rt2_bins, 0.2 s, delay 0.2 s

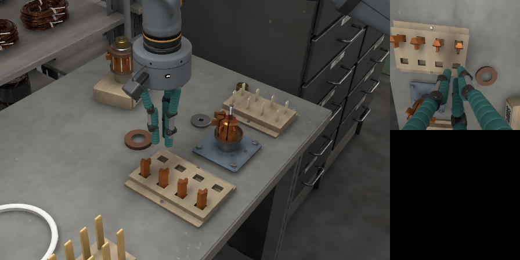R 649 224 79, -1 0 -100, 74 68 -1, 16. Camera 247 849 689, 37 -69 -62, -86 -50 4

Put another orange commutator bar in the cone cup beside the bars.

0 129 133 127 128 128 117 224
